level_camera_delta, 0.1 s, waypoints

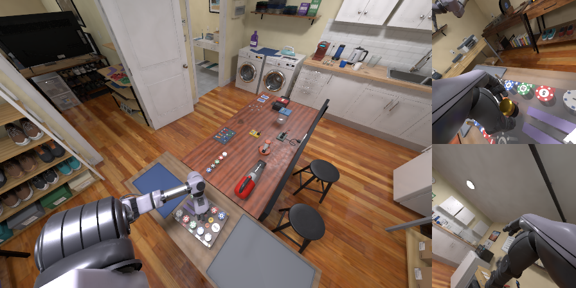R 263 570 -213, 76 47 45, 41 -88 24, 96, tips 15 -12 123, 26 105 124, 5 106 125, -16 106 122, -40 102 103. L -95 881 261, -1 100 0, -30 0 96, 44, tips 15 -17 125, 23 -77 126, 5 -76 125, -11 -40 63, -27 -38 57. Base. Head 59 48. Camera 998, 0 74 67, 100 0 0

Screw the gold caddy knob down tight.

R500500500500501501500t500500500i500500500r500500500 L499500499500470500499t500500500i500501500m500501500r500500501l500500501 B500499500 E499500
